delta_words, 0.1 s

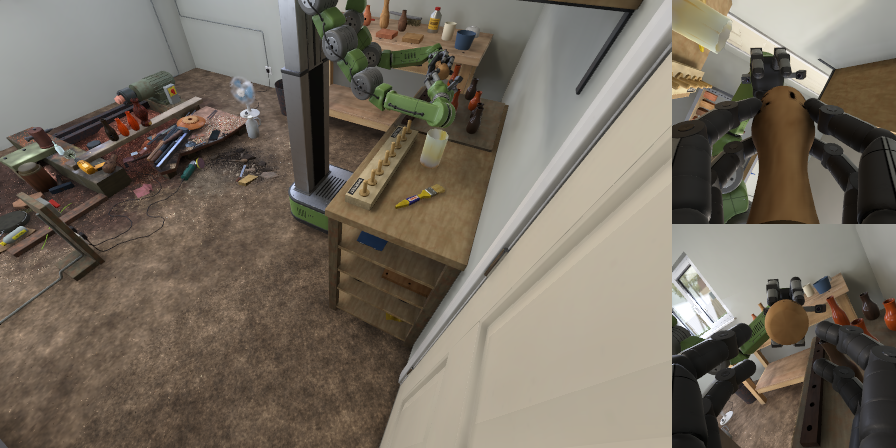R 423 449 1162, 23 -8 97, 84 52 -16, 52, tips 18 -34 147, 18 34 147, -18 34 146, -18 -34 147. L 449 444 1262, -14 -8 -99, 49 -87 0, 33, tips 19 23 146, 18 -26 146, -18 -25 146, -18 25 146. Base. Camera 1514, 1 75 66, 100 -1 0

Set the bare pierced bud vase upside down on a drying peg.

R down 9 away 9 tipnear 4 ccw 2 open 1t500499500i500500500m500500500r500500500 L left 5 down 11 away 1 tipaway 4 cw 3 close 15t498476490i503535485m503534485r503466485 B500500500
